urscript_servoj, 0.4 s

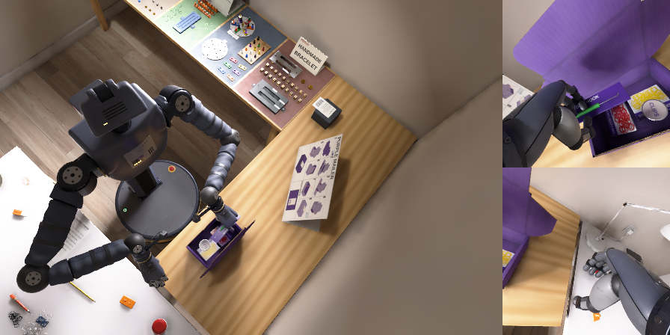R joints 86 65 -109 132 35 -74 96, 452 -254 200, 0 1 -100, 97 -26 0, 52, tips 14 13 125, 21 80 125, 3 80 125, -13 81 121, -28 83 109. L joints 36 25 -58 112 11 -92 63, 502 72 142, 0 0 -100, -100 -7 1, 5, tips 17 -32 107, 19 -60 107, 6 -45 62, -10 -43 55, -22 -42 51. Torso joints 761. Base. Camera 677 -174 1683, -17 32 -93, 73 68 10
servoj([1.4996, 1.1265, -1.9044, 2.3038, 0.6042, -1.2997, 1.6732]) # right
rq_move(117) # right
set_thumb([0.014, 0.013, 0.125]) # right
set_index([0.021, 0.080, 0.125]) # right
set_middle([0.003, 0.080, 0.125]) # right
set_ring([-0.013, 0.081, 0.121]) # right
set_little([-0.028, 0.083, 0.109]) # right
servoj([0.6262, 0.4311, -1.0057, 1.9463, 0.1947, -1.6024, 1.1070]) # left
rq_move(241) # left
set_thumb([0.017, -0.032, 0.107]) # left
set_index([0.019, -0.060, 0.107]) # left
set_middle([0.006, -0.045, 0.062]) # left
set_ring([-0.010, -0.043, 0.055]) # left
set_little([-0.022, -0.042, 0.051]) # left
set_torso([0.761])
set_base([0.000, 0.000, 0.0000])

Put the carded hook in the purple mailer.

servoj([1.5007, 1.1249, -1.9036, 2.3054, 0.6059, -1.3024, 1.6741]) # right
set_ring([-0.013, 0.082, 0.121]) # right
set_little([-0.028, 0.084, 0.109]) # right
servoj([0.6382, 0.2521, -1.0960, 1.6890, 0.0931, -1.4928, 1.1582]) # left
rq_move(255) # left
set_thumb([0.019, -0.039, 0.104]) # left
set_index([0.019, -0.055, 0.104]) # left
set_middle([0.006, -0.044, 0.063]) # left
set_ring([-0.010, -0.042, 0.056]) # left
set_base([0.000, 0.000, 0.0004])
